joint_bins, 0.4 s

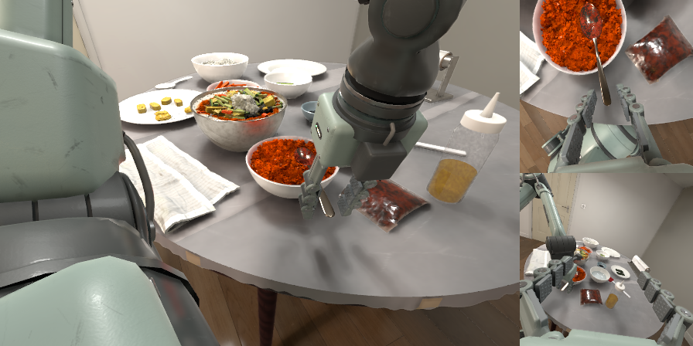R joints 68 42 -23 140 -98 58 20, 389 16 333, 38 92 -7, 92 -36 15, 116. L joints -21 135 44 141 -65 77 132, 351 222 66, 15 25 -96, 86 -51 0, 40. Torso joints 178. Camera 121 70 304, 49 65 -58, 80 -60 0

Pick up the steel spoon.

128 128 128 128 128 128 128 255 128 128 128 128 128 128 128 1 128
